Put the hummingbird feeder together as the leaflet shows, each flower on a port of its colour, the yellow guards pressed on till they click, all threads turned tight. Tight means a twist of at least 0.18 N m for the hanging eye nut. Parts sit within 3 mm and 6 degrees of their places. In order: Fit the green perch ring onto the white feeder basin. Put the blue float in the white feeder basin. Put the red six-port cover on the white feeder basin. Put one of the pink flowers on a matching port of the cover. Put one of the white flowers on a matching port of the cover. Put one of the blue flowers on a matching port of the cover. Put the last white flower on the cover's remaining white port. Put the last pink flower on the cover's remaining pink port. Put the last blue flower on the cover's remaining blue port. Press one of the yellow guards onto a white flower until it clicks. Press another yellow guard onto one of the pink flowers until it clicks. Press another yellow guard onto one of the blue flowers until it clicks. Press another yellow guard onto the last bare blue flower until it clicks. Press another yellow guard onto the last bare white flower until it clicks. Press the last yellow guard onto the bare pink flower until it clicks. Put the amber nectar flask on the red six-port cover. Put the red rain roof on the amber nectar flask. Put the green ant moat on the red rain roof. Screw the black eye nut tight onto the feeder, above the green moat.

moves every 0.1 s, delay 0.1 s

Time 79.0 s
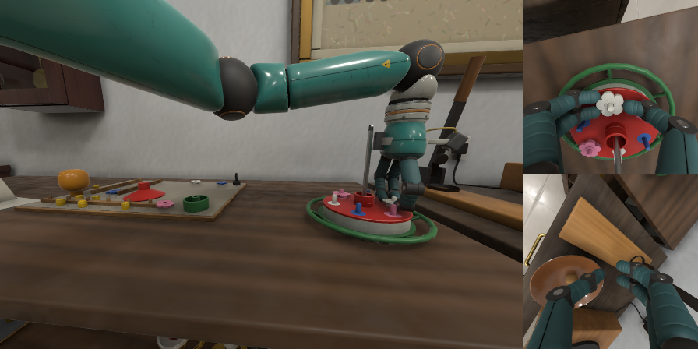C510 R629495322487592538446461575015t500483645i512516647m488516647e618442227 L560526325499600499467499406028t500524629i512479630m488479631e486476327 E531510

hold
hold
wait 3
L500493502500499500500
L501486506500498500500
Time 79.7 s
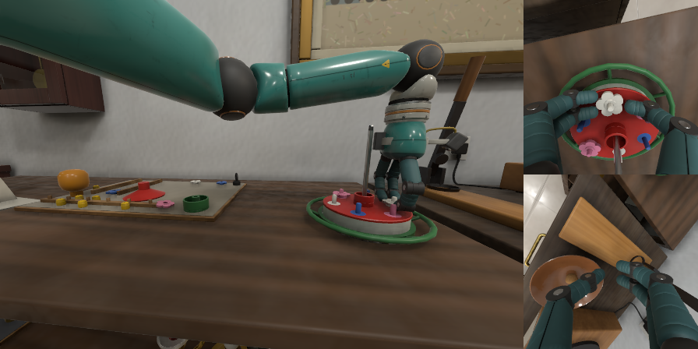C510 R629495322487592538446461575015t500483645i512516647m488516647e618442227 L560526325499600499467499406033t500526629i512476630m488476630e486476327 E531510

L502482516500494500500m500499500
L501483525500491500500
L496486532500488500500t500499500
L491490534501486500500t500499500
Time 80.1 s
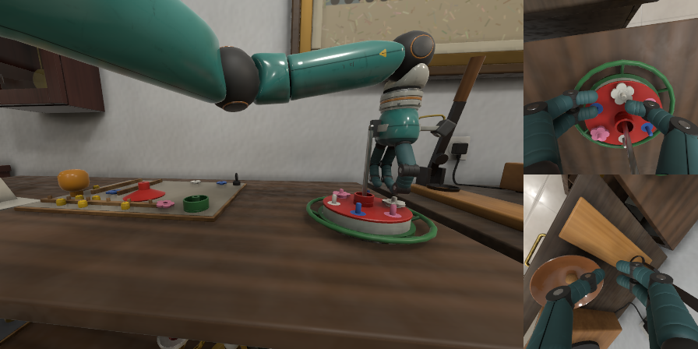C510 R629495322487592538446461575015t500483645i512516647m488516647e618442227 L560519331499600499474498403033t500526629i512476630m488476630e487472327 E531510

L489493531501487500500
L490495525501490500500
L495497514
hold
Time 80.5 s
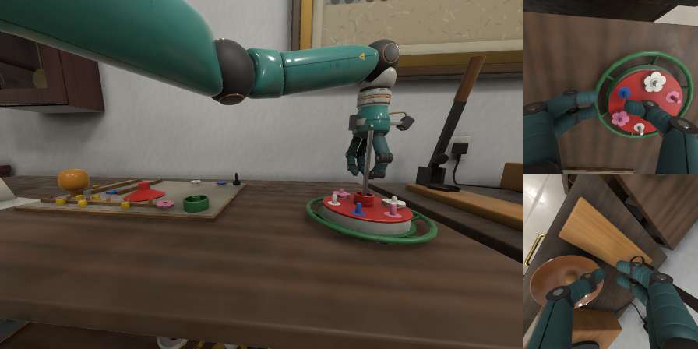C510 R629495322487592538446461575015t500483645i512516647m488516647e618442227 L556515344499600499492499400032t500526629i512476630m488476630e484469328 E531510

L500500500500500500500
hold
Li500499501
Lt500506506i500494506m500494506
Lt500519515i500479515m500479515
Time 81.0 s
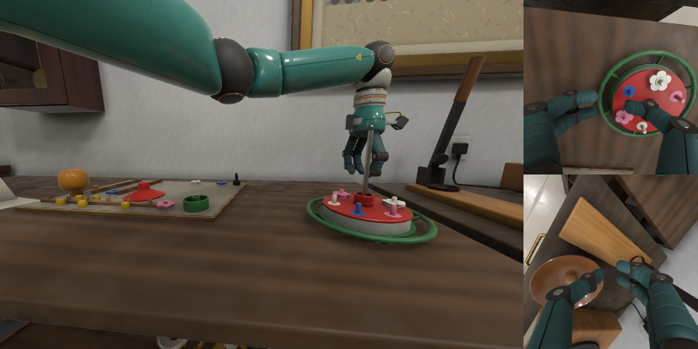C510 R629495322487592538446461575015t500483645i512516647m488516647e618442227 L556515345499600499494499400033t500526629i512476631m488475631e484469328 E531510

Lt500538517i500462516m500462516
Lt500537510i500458509m500459509
Lt500530502
Lt500516498i500486499m500486499
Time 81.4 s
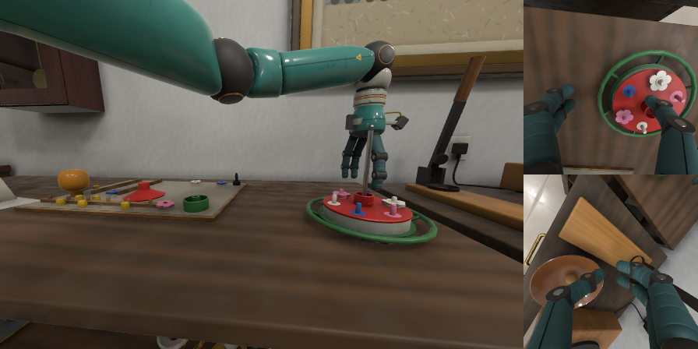C510 R629495322487592538446461575015t500483645i512516647m488516647e618442227 L556515345499600499494499400112t500564647i512434648m488434648e484469328 E531510

hold
hold
L492499504500497500500t500496500i500504500m500505500
L482497509500495500500t500487500i500512500m500512500
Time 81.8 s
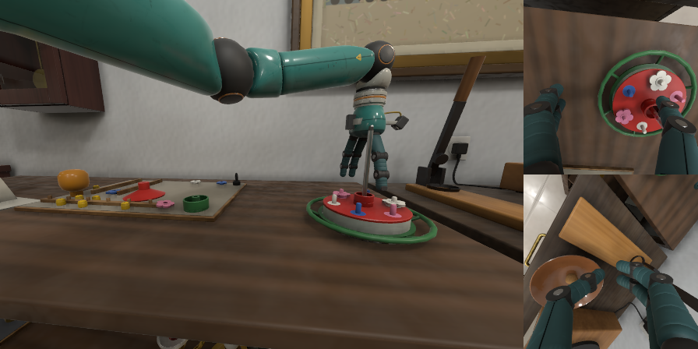C510 R629495322487592538446461575015t500483645i512516647m488516647e618442227 L556515345499600499494499400126t500575645i512426647m488426647e484469328 E531510

L470496514500492500500m500512500
L461495518500490500500t500490499i500510499m500511499
L454494523500488500500t500493500i500510500m500511500
L449495525500487500500t500495500i500511500m500511500
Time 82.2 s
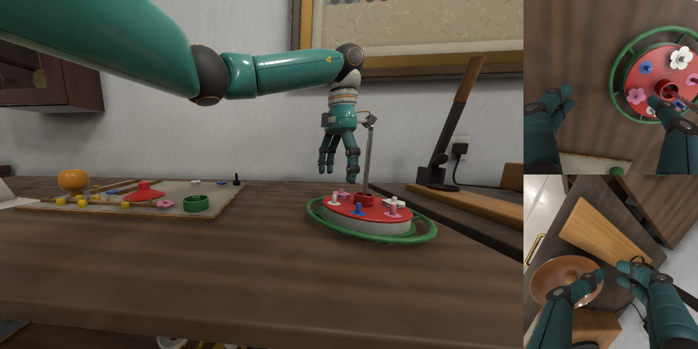C510 R629495322487592538446461575015t500483645i512516647m488516647e618442227 L542513352500600499507499400103t500561645i512440647m488441647e473469333 E531510

L446496526500486501500t500495500i500512500m500512500
L445497526500486501500t500494500i500511500m500512500
L446497525500486500500t500493500i500511500m500512500
L446498526500485500500t500492500i500512500m500512500
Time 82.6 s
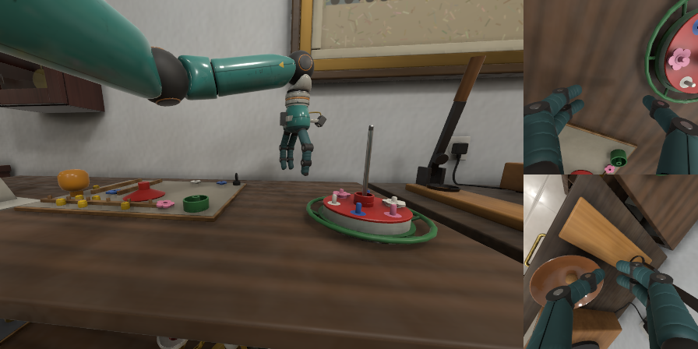C510 R629495322487592538446461575015t500483645i512516647m488516647e618442227 L519511363500600500528500404083t500554646i512453647m488455647e453468336 E531510

L446498526500485501500t500491500i500512500m500512500
L447499526500486501500t500491500i500512500m500512500
L447501527500486501500t500491500i500512500m500511500
L447504528500486501500t500491500i500505500m500505500
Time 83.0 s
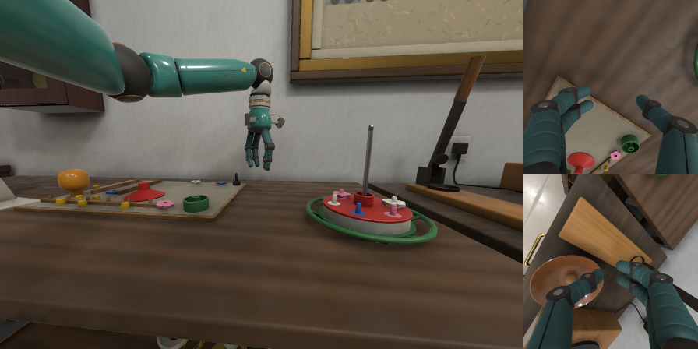C510 R629495322487592538446461575015t500483645i512516647m488516647e618442227 L495511375499600500548500412059t500544646i512467647m488469647e435467335 E531510

L449507528500486500500t500488500i500506500m500504500
L453510528500486500500t500488500
L462513526500487501500t500497499i500504499m500504499
L472513522501490501500t500489497i500511497m500510497
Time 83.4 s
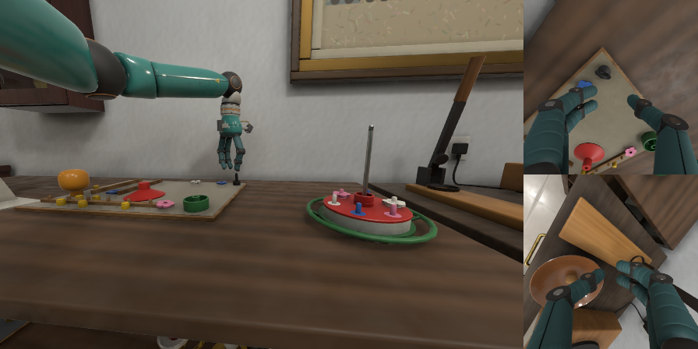C510 R629495322487592538446461575015t500483645i512516647m488516647e618442227 L474514387500600499565499424040t500531646i512474647m488474647e425466333 E531510

L482510516501493500500t500496499i500503499m500502499
L488507511500496500500t500488498i500507499m500506499
L493504506500498501500t500501502i500495502m500495502
L497502503t500502501i500495501
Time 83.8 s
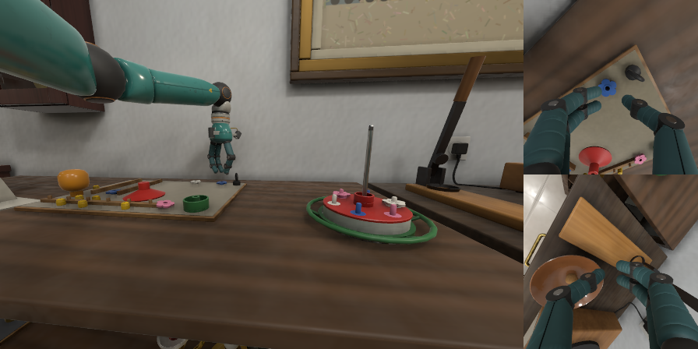C510 R629495322487592538446461575015t500483645i512516647m488516647e618442227 L466519394499600499572500431025t500523644i512480645m488480645e424468333 E531510

L499501502501499500500
hold
L500500500500500500500m500499500
hold
L501502500
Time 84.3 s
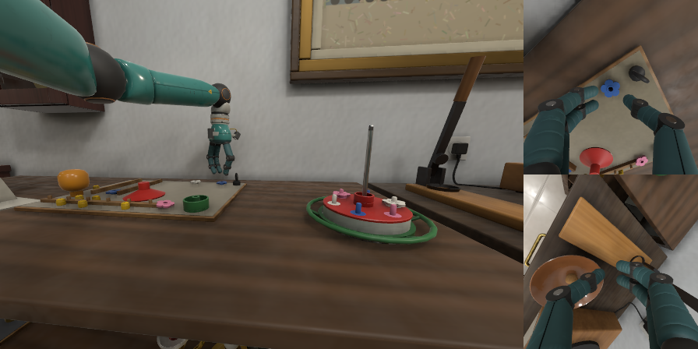C510 R629495322487592538446461575015t500483645i512516647m488516647e618442227 L466519394499600499573500431034t500526645i512475646m488475647e424468333 E531510

L500510500
L499519500
L500520500
L500516500
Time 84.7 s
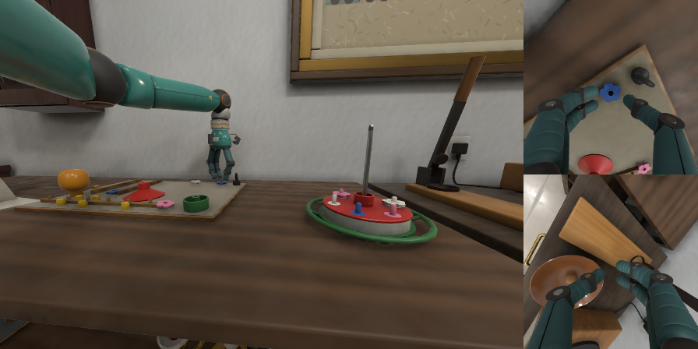C510 R629495322487592538446461575015t500483645i512516647m488516647e618442227 L466524394499600499573500431034t500526645i512475646m488475647e424470333 E531510

L500510500
L500505500
hold
hold
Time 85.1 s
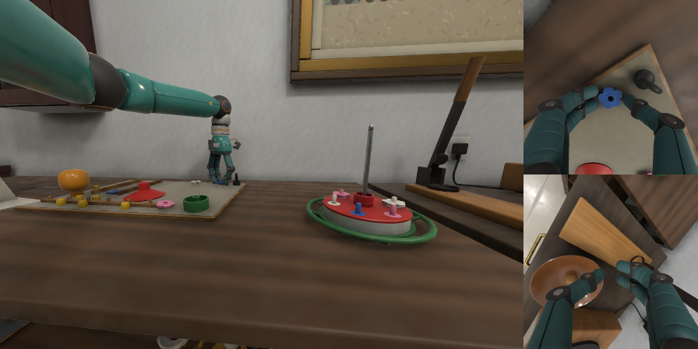C510 R629495322487592538446461575015t500483645i512516647m488516647e618442227 L466528394499600500573500431034t500526645i512475646m488475647e424472333 E531510

L501501500t500497500i500503500m500504500
L501500500t500496500i500504500m500505500
hold
Lt500496500i500504500m500505500
Lt500501500i500504500m500501500
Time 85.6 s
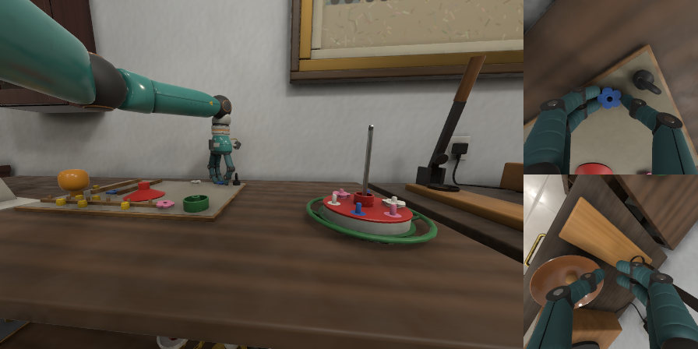C510 R629495322487592538446461575015t500483645i512516647m488516647e618442227 L466527394499600499573500431028t500523645i512478646m488478647e424472333 E531510

Lt500501500i500499500
Lt500497499i500501500m500502499
hold
hold
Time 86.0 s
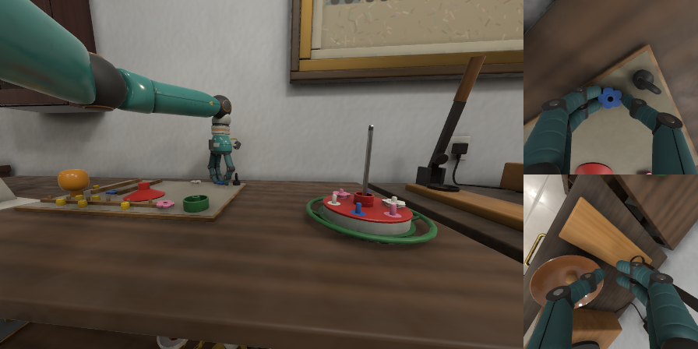C510 R629495322487592538446461575015t500483645i512516647m488516647e618442227 L466527394499600499573500431028t500524645i512478646m488479647e424471333 E531510

L500499500
L500493500
L501486497
L507484485500498500500
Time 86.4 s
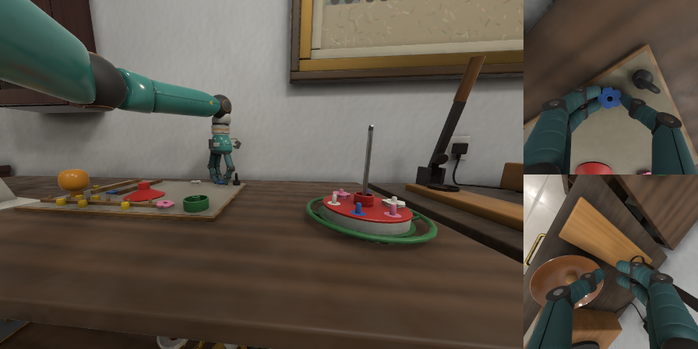C510 R629495322487592538446461575015t500483645i512516647m488516647e618442227 L466526394499600499573500431027t500523645i512478647m488479647e424471333 E531510

L515486473500494500500
L526487466500491500500
L538486464499490500500
L547485469499489500500
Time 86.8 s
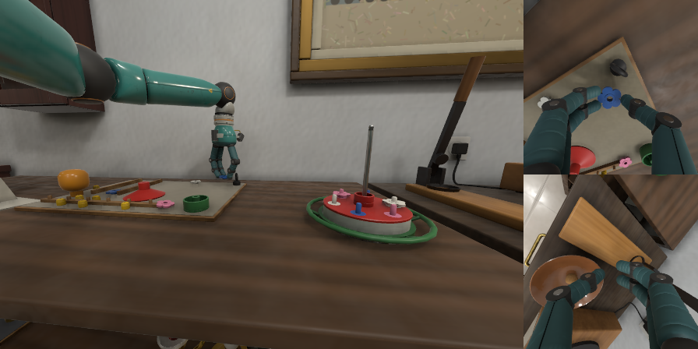C510 R629495322487592538446461575015t500483645i512516647m488516647e618442227 L473520384499600500578501437027t500523645i512478647m488479647e420468331 E531510

L552486475500489500500
L554487478500489500500
L555488478499489500500
L556490478499489500500
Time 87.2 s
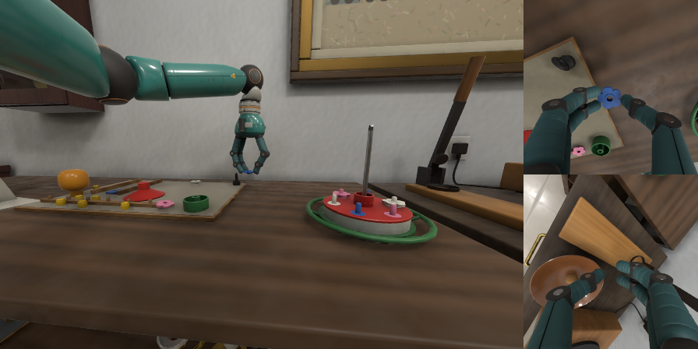C510 R629495322487592538446461575015t500483645i512516647m488516647e618442227 L494514372499600500587501451027t500523645i512478647m488479647e431468335 E531510

L555492478500489500500
L555494476500489499500e543496502
L554496474500489499500e541492499
L553500472500489500500e542493496
